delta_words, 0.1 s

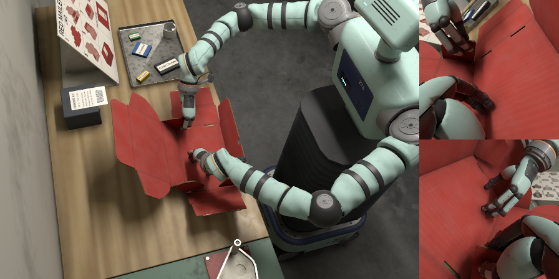R -11 1169 795, -22 98 -3, 10 0 -99, 0, tips 10 37 102, 17 47 105, 4 47 100. L 47 1201 653, -1 100 1, 60 1 -80, 52, tips 14 -8 104, 17 -71 106, 3 -73 106. Base. Camera 1216, 5 85 53, 100 -6 0

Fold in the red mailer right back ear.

R right 1 down 14 near 3 cw 6 tipright 1t505519491i500488495m500492496 L left 1 down 16 near 2 tipright 1 close 15t502495500i500499500m499502501 B500500500
